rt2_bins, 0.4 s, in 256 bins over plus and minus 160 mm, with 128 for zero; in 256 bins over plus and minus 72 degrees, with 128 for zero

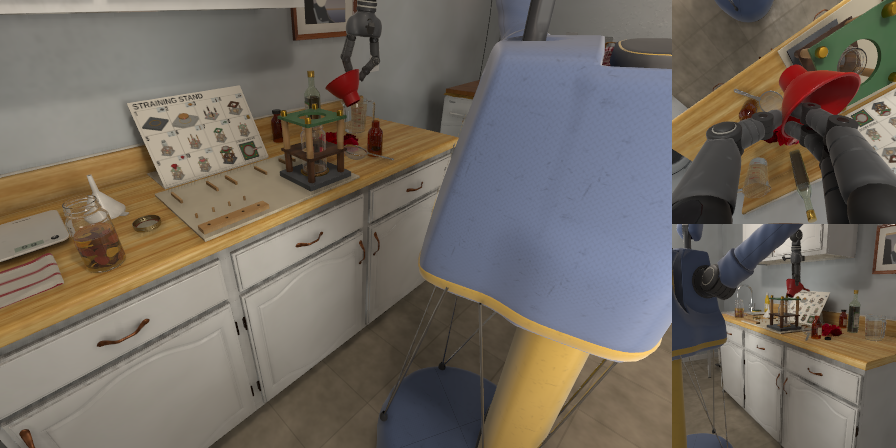R 585 -307 1245, 13 3 -99, 75 65 12, 0, tips 0 -12 176, 15 9 178, -15 12 178. Base. Camera -37 776 1426, 48 -71 -52, -84 -54 -2

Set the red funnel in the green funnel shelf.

0 161 153 143 126 108 157 255 128 128 128 128 128 128 128 128 128 128 128 128
